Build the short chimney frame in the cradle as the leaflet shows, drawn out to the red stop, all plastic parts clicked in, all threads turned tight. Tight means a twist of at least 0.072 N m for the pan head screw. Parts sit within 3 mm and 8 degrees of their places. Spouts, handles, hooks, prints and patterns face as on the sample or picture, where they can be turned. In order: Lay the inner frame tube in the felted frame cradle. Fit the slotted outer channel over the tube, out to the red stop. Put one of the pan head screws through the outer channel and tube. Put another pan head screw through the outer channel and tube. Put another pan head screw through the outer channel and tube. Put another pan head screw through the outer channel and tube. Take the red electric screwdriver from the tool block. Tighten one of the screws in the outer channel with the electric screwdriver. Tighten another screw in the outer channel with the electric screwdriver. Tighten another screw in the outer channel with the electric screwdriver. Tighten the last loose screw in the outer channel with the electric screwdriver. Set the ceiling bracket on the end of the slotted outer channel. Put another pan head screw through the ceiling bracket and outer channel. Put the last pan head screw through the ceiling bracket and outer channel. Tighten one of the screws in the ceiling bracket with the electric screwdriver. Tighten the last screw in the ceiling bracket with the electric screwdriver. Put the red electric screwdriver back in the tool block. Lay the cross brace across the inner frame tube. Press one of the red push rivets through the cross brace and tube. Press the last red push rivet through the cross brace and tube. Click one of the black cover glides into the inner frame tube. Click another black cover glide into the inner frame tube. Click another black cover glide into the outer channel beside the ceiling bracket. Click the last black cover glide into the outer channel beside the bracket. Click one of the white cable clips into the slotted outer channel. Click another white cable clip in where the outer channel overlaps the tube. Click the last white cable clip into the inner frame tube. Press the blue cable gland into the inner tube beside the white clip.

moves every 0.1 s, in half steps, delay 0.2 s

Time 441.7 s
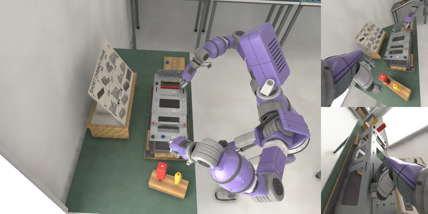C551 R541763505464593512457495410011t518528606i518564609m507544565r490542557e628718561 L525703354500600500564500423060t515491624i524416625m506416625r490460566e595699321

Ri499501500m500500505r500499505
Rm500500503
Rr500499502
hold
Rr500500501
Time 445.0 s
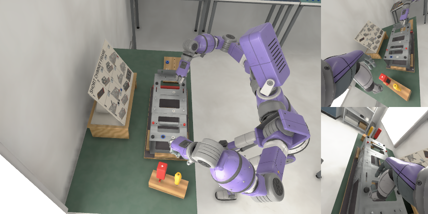C551 R540751500500600500457500410013t517527608i517566608m507543574r490540566e611721556 L525703354500600500564500423060t515491624i524416625m506416625r490460566e595699321

hold
Rt501499501i500501502
Rt501494508i498509511
Rt501479517i497523517
Rt500468515i498531513
Rt498468507i500525505
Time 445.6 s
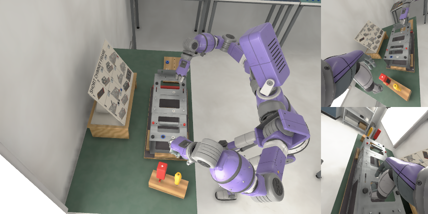C551 R540751500500600500457500410018t518524612i516572616m507543574r490540566e610721556 L525703354500600500564500423060t515491624i524416625m506416625r490460566e595699321

Ri501516499
Rt498490499
hold
Rt499499500
hold
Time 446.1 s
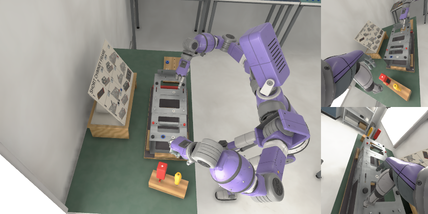C551 R540751500500600500457500410071t516488623i515605624m507543574r490540566e610721556 L525703354500600500564500423060t515491624i524416625m506416625r490460566e595699321

R497492512500504500500t499505501i500495501
R491480535502512502500t500511501i500489501
R486472562503522506500t500513501i500488501
R480474582505530508500t500512500i500488500
R477478595507536509500t500507500i500487500
R475486595507536509500i500487500
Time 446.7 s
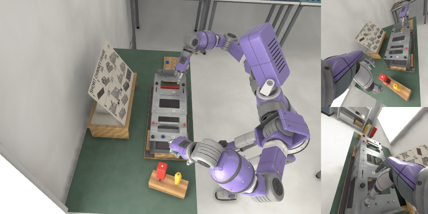C551 R537746510497600502446500416055t515498624i515593625m507543574r490540566e615718558 L525703354500600500564500423060t515491624i524416625m506416625r490460566e595699321

R475500595509538507500t500502498i500487500
R477514589509536507500t500508500i500488500
R477532587511536509500t500513500i500489500
R476552581511536509500t500512500i500496500
R478566577513536507500t500510500i500496500
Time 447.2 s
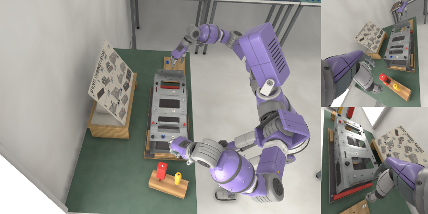C551 R530746536492599511421500439035t515508624i515573625m507543574r490540566e623717560 L525703354500600500564500423060t515491624i524416625m506416625r490460566e595699321

R479574574513536505500t500510500i500498500
R481574570511534505500t501504500i501493499m500500499e500506500
R481574570511536505500t502520495i503477493m500500497r500500498e494508499
R481570566512536503500t500502500i500501500m499500500r499500500
R483576566512536503500t500511498i500494499m499500500r500500499
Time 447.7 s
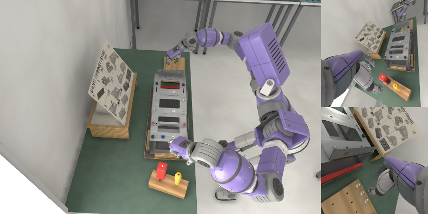C551 R525764558493597523405500469016t515523624i516566625m507543574r490540566e624719561 L525703354500600500564500423060t515491624i524416625m506416625r490460566e595699321

R482578560510534503500t499493502i498513503m500500502r500500501
R483582554508532501500
R488576539506524499500
R494560523504514500500
R497536508
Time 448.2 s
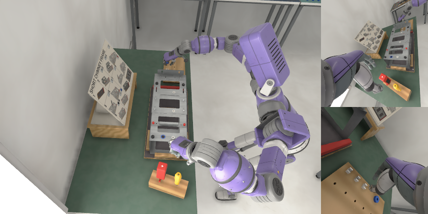C551 R520787576501594533400500502014t515526624i515567625m507543574r490540566e617727558 L525703354500600500564500423060t515491624i524416625m506416625r490460566e595699321

R498516502
R500504500
hold
hold
hold
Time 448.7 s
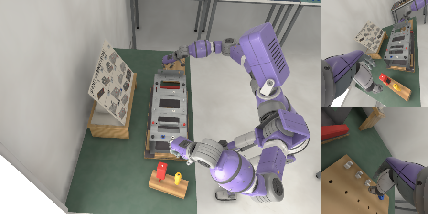C551 R520792577502594534400500504015t515525624i515568625m507543574r490540566e616729557 L525703354500600500564500423060t515491624i524416625m506416625r490460566e595699321

R500514500502504500500
R500526500
R500526498500502500500
R500518500
R500510500
hold
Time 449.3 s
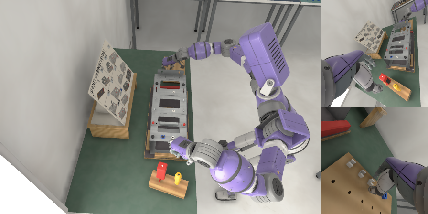C551 R520796577503594534400500506015t515525624i515568625m507543574r490540566e615731556 L525703354500600500564500423060t515491624i524416625m506416625r490460566e595699321

hold
hold
Rt500506500i500497500
hold
hold
Rt500504500i500497500
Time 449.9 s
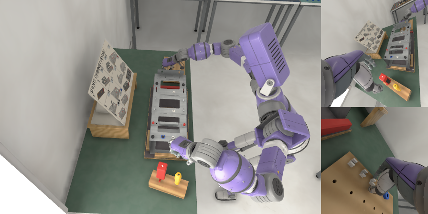C551 R520797577502594534400500506010t515529624i515566625m507543574r490540566e615731556 L525703354500600500564500423060t515491624i524416625m506416625r490460566e595699321

Rt500504500i500497500
Rt500504500i500497500
Rt500500499i500501500
Rt501504499i501496499m500500499r500500499
Rt501510497i502490497m500500497r500500497
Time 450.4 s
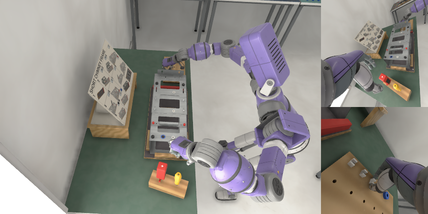C551 R520797577502594534400500506005t515533624i515564625m507543574r490540566e615731556 L525703354500600500564500423060t515491624i524416625m506416625r490460566e595699321

Rt501513496i502486496
Rm500500497r500500497
Rt501513496m500500497r500500497
Rt501512496m500500497
Rm500500497r500500497
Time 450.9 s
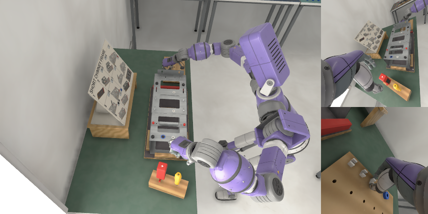C551 R520797577502594534400500506003t515534624i516562625m507543570r490540561e615731556 L525703354500600500564500423060t515491624i524416625m506416625r490460566e595699321

Rm500500497r500501497
hold
Rm500500497r500501498
hold
Rm500500497r500501498
R500496500
R500490500
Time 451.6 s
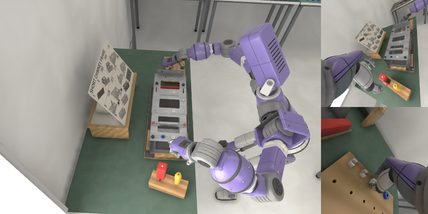C551 R520797577502594534400500506003t515535624i516562625m507544565r490542557e615731556 L525703354500600500564500423060t515491624i524416625m506416625r490460566e595699321

R500484500m500501499r500501499
R500478498
R499464492
R498446484
R499428470
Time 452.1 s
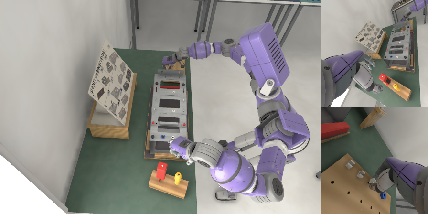C551 R520792576502594534400500506004t515535624i516562625m507544563r490543555e616729557 L525703354500600500564500423060t515491624i524416625m506416625r490460566e595699321

R499420452500498500500e507470507
R500418438
R501422430
R500426424500498498500
R500428422
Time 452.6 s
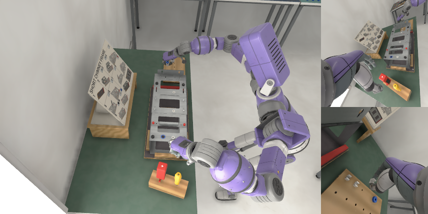C551 R520770563502594535400500506004t515535624i516562625m507544563r490543555e617723558 L525703354500600500564500423060t515491624i524416625m506416625r490460566e595699321

R500428424498498500500
R503428427498496500500
R506426425
R511428429500498498500
R512440420e467484487
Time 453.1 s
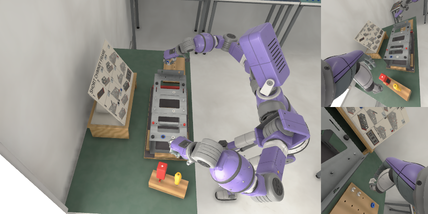C551 R521750542501594534400500503004t515535624i516562625m507544563r490543555e611720557 L525703354500600500564500423060t515491624i524416625m506416625r490460566e595699321

R515468410
R514492400
R512508396
R510518398500502500500
R510526398
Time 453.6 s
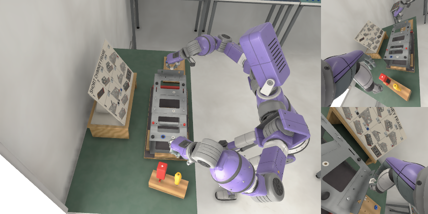C551 R524742516501594534400500502004t515535624i516562625m507544563r490543555e599719551 L525703354500600500564500423060t515491624i524416625m506416625r490460566e595699321

R510532402500502500500e445514457
R511538408500502498500
R507540429500502498500
R504538457500502500500
R502528478
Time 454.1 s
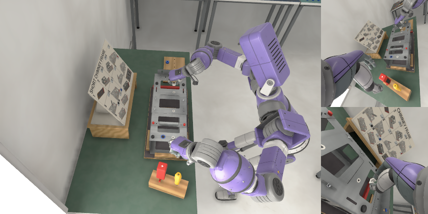C551 R527751491502594534400500504004t515535624i516562625m507544563r490543555e585724539 L525703353500600500564500423060t515491624i524416625m506416625r490460566e595699321

R501510494
hold
hold
hold
hold
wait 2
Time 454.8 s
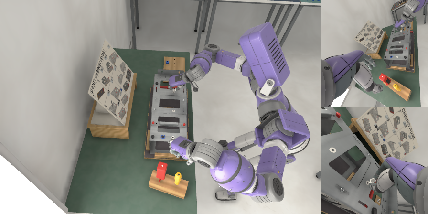C551 R527755489502594534400500505004t515535624i516562625m507544563r490543555e583726537 L525703354500600500564500423060t515491624i524416625m506416625r490460566e595699321

R500506500500498504500
R502512498501496506500
R502512500501496506500
R500508502
R498506502
R498506502
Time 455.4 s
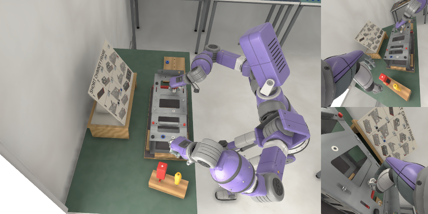C551 R527757489497594535400496503004t515535624i516562625m507544563r490543555e585728539 L525703354500600500564500423060t515491624i524416625m506416625r490460566e595699321

R500508500
R500508500
hold
hold
R500500500
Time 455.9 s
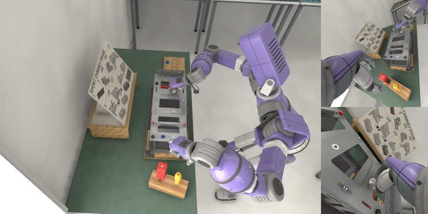C551 R527759489497594535400496503004t515534624i516562625m507544563r490543555e585728539 L525703354500600500564500423060t515491624i524416625m506416625r490460566e595699321

hold
Rt501509497i501490497
Rt500503499i500497499
Rt500499500i500501500
Rt500499500
Rt500498500i500502500
Rt500498500i500502500
Rt500498500i500502500
Rt500497500m500499502r500499502
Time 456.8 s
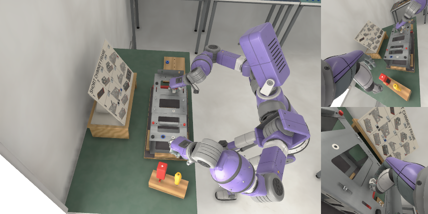C551 R527759489497594535400496503007t515532624i515565625m507544563r490543555e585728539 L525703354500600500564500423060t515491624i524416625m506416625r490460566e595699321

Rt500497500m500499506r500499505
Rt500497500m500498507r500499506
Rm499499507r500499505
Rm499500503r500499505
Rm500500502r500499504
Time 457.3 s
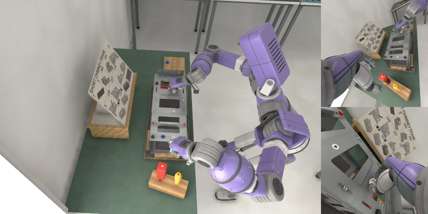C551 R527759489497594535400496503011t515528624i515566625m507542570r490542561e585728539 L525703354500600500564500423060t515491624i524416625m506416625r490460566e595699321

Rm500500502r500499503
R500494500494504501500
R500486502486508501500
R498480504480514500500m500501501
R496478504476516500500m500501501
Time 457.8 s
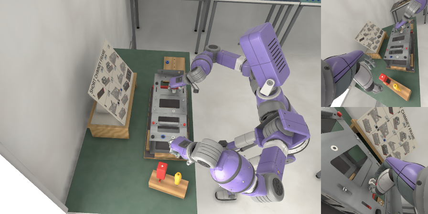C551 R527757489498595530400496506012t515528624i515567625m506542573r490540565e586728539 L525703354500600500564500423060t515491624i524416625m506416625r490460566e595699321

R487486507474518501500m500501501
R479496512474520501500m500501501
R477500512474518501500e511500511
R481500508480514502500
R488506505488508501500
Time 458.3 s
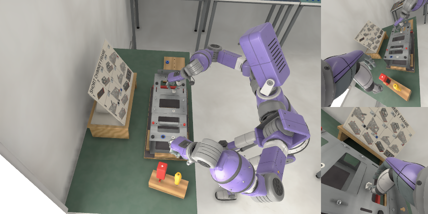C551 R524755490501600506403499523012t515528624i515567625m506543574r490540565e589728542 L525703354500600500564500423060t515491624i524416625m506416625r490460566e595699321

R496514502494504501500
R498520502
R500520500
R502526500t500498501
R500532500
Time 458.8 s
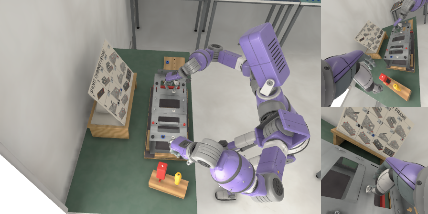C551 R522757490500600500404500527011t514529623i515567625m506544574r490540565e590730542 L525703354500600500564500423060t515491624i524416625m506416625r490460566e595699321

R500532502t501496502
Rt502495502
Rt502494502
Rt502494503
Rt502493503
hold
R500526502t503491502i500502500
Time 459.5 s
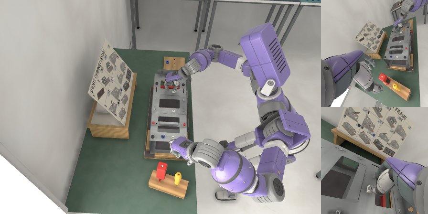C551 R522757490499600500404500527010t514530624i515567625m506544574r490540565e590730542 L526703353500600500564500423060t515491624i524416625m506416625r490460566e595699321

R500498502t503490502
R499468508t503489502
R499450528502498502500t501490502
R501448554502494502500t499499500
R500458578502492500500t498505499
R497472593504492500500e550474539
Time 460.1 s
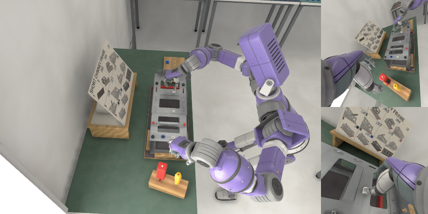C551 R522750495500600501403500526022t517519626i516568625m506544574r490540565e592726545 L525703354500600500564500423060t515491624i524416625m506416625r490460566e595699321

R496480601506490499500t499504499e554476539
R496486603506488499500e554484533
R494496603506488499500e549488527
R490510600508486499500
R485536588510486499500
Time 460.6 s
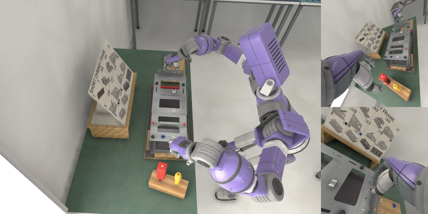C551 R521743521501600505401500517016t515525625i516568625m506544574r490540565e606721554 L525703354500600500564500423060t515491624i524416625m506416625r490460566e595699321

R482558580510486499500
R488572576508490499500
R495572571508494501500
R503574570508498501500
R505578570506500499500
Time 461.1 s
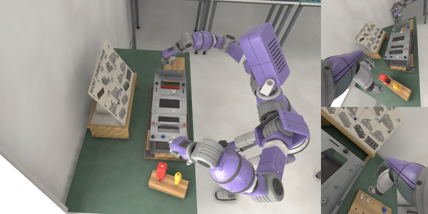C551 R518756545501599513400500505016t515525624i516568625m506544574r490540565e613723557 L525703354500600500564500423060t515491624i524416625m506416625r490460566e595699321

R507580566504500500500
R506586560504500502500
R505584546504500502500
R503582532
R502568518502500500500e498510496
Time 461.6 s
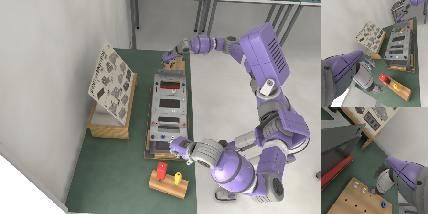C551 R519778562501598518400500505016t515525624i516568625m506544574r490540565e617728558 L525703354500600500564500423060t515491624i524416625m506416625r490460566e595699321

R501546508e496506496
R500522504
hold
hold
hold
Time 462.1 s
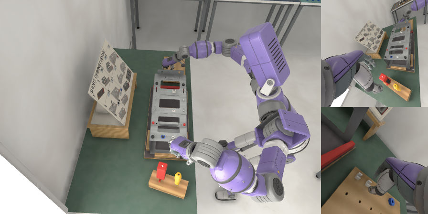C551 R519792566501598519400500505016t515525624i516568625m506544574r490540565e616730557 L525703354500600500564500423060t515491624i524416625m506416625r490460566e595699321

hold
R500514500500502500500
R500528500500504500500
R500528498
R500518500
hold
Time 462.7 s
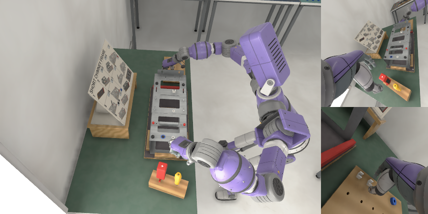C551 R519795566501598519400500506016t515525624i516568625m506544574r490540565e616732556 L525703354500600500564500423060t515491624i524416625m506416625r490460566e595699321

R500504500
hold
R500500500
hold
hold
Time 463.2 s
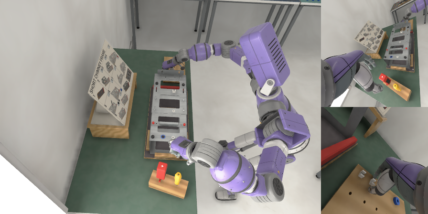C551 R519797566501598519400500506016t515525624i516568625m506544574r490540565e615732556 L525703354500600500564500423060t515491624i524416625m506416625r490460566e595699321

Rt500505500i500497500
hold
Rt500505500i500496500
Rt500505500i500496500
Rt500504500i500496500
Rt500504500i500496500
Rt500501500i499500500
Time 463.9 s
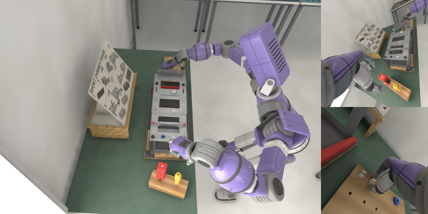C551 R519797566501598519400500506007t515531625i516564625m506544574r490540565e616732556 L525703354500600500564500423060t515491624i524416625m506416625r490460566e595699321

Rt500505498i500495498
Rt501511497i502490497m500500497r500500497
Rt501514495i502486495
Ri502487496m500500497r500500497
Rm500500497r500500497
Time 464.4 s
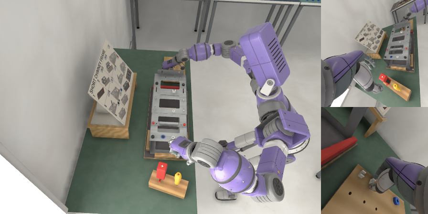C551 R519797566501598519400500506004t515534624i516562625m506544573r490540564e616732556 L525703354500600500564500423060t515491624i524416625m506416625r490460566e595699321

Rt501513496m500500497
Rm500500497r500500497
Rm500500497r500501497
hold
Rm500500497r500501498
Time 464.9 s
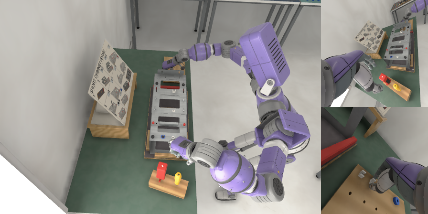C551 R519797566501598519400500506004t515534624i515562625m507544568r490541559e616732556 L525703354500600500564500423060t515491624i524416625m506416625r490460566e595699321

hold
Rm500500497r500501498
R500496500
R500490500
R500484500
R500480500
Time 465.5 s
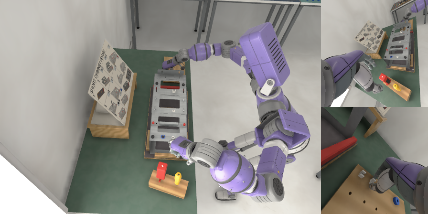C551 R519796566501598519400500506004t515534624i515562625m507544564r490542556e616732556 L525703354500600500564500423060t515491624i524416625m506416625r490460566e595699321

R500468498
R499448494
R501428486
R502412478
R503408466500502500500
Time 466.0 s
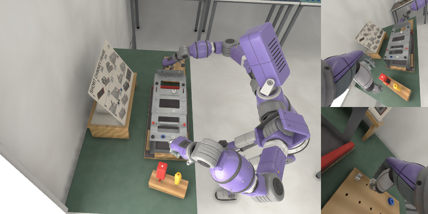C551 R519786565501598519400500506004t515534624i515562625m507544563r490542556e617728558 L525703354500600500564500423060t515491624i524416625m506416625r490460566e595699321

R504410455
R505414449
R504416441500502498500
R503424435
R505426429500502500500e471482493
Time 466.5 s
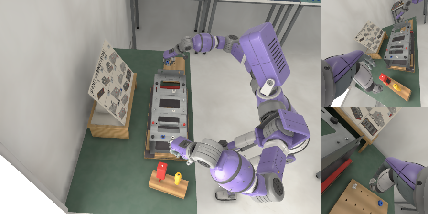C551 R520761554501598519400499508004t515534624i515562625m507544563r490542556e616723558 L525703354500600500564500423060t515491624i524416625m506416625r490460566e595699321

R504434423
R504442419498502498500
R503454413498502498500
R502468405500502500500
R502484399
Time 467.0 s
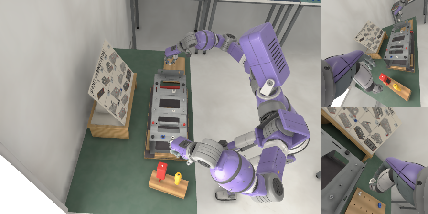C551 R522743533502598519400500510004t515534624i515562625m507544563r490542556e607720555 L525703354500600500564500423060t515491624i524416625m506416625r490460566e595699321

R500506401
R500518400
R500524400e446512459
R502524399500498498500e447510457
R504520397e445510449
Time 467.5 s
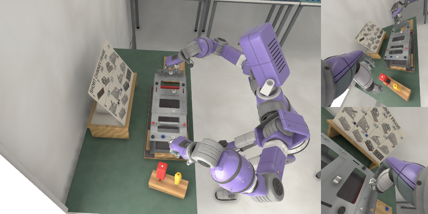C551 R522743506502598519401500510004t515534624i515562625m507544563r490542556e591723545 L525703354500600500564500423060t515491624i524416625m506416625r490460566e595699321

R506516399500498500500
R506512401500496500500e448498443
R508510399e450474443
R510510397500496500500e454464444
R508512405e460466444
